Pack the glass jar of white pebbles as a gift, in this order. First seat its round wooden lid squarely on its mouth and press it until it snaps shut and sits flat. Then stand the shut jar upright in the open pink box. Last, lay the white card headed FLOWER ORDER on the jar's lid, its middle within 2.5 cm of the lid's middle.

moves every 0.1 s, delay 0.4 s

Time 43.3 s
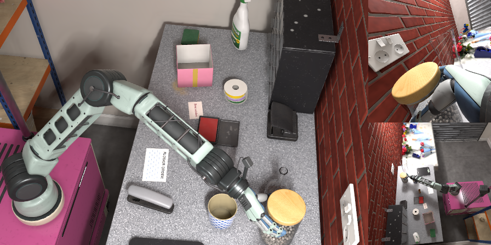C552 R565762377592539499499500400080t512490603i517597600m503595602r490594600l477586587e440737468

Ri500482505
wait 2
R500496501
R500492500
R499488500
R498485500500500499500
R498485500
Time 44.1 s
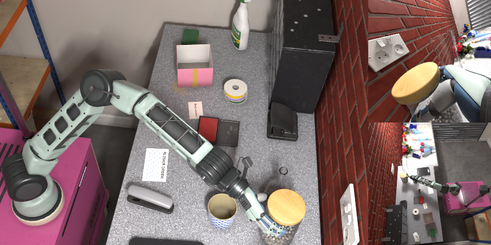C552 R565762377592539499499500400080t512491603i517595600m503594603r490593600l477586587e440737468

R498487500
R498489500t506536501m502485502r501491503
hold
hold
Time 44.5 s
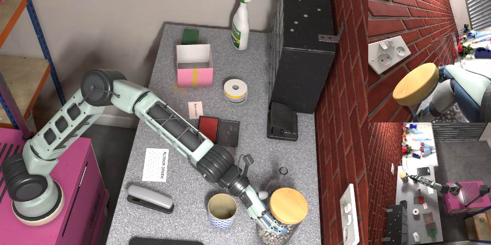C552 R566759377592539499499500400080t509491603i516596600m502595603r488594600l477587586e440737468

hold
R498490500
R498482500
R497474503r501490503
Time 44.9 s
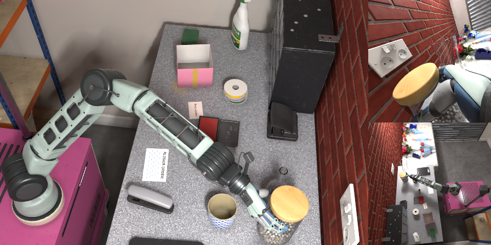C552 R566757377592539499499500400080t510491603i516596600m502595603r488594600l477587586e440737469

R497467505
R496460507
R496455508
R496454509t506535501
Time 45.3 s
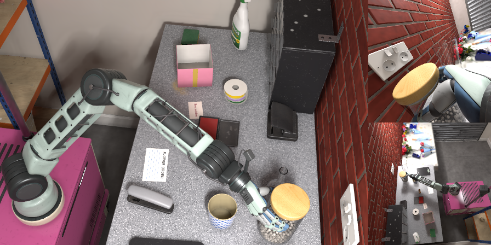C552 R566753377592539499499500400080t510491603i516596600m502595603r488594601l477587586e440737469

R495454510
R493456515500499500500
R491460521500497499500
R487471531500495499500
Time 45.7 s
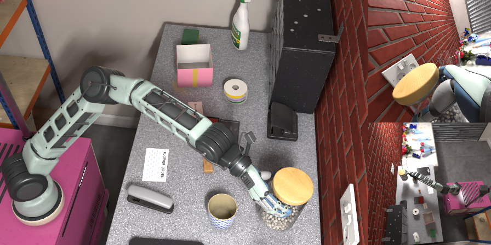C552 R565736380592539499499500400080t510491603i516596600m502595603r488594601l477587586e440737470

R483481540500493499500e468480516
R481489548500491499500
R480495549500490499500
R481499550500490499500
